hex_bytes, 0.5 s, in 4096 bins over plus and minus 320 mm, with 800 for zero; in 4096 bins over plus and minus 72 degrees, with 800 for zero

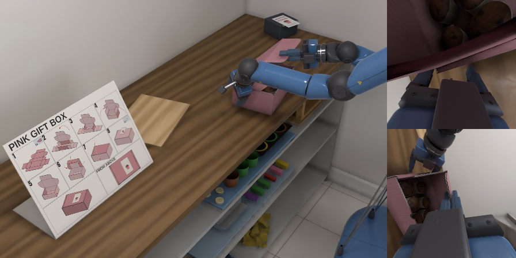R 328 886 1660, -95 19 24, -17 -98 9, 6. L 164 1046 1656, -12 81 58, 33 58 -74, 78. Base. Camera 1105, 0 59 81, 100 0 0

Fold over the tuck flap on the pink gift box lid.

7FA7C48106B97FC7B6FFF7FE8008038008008002B0800800800
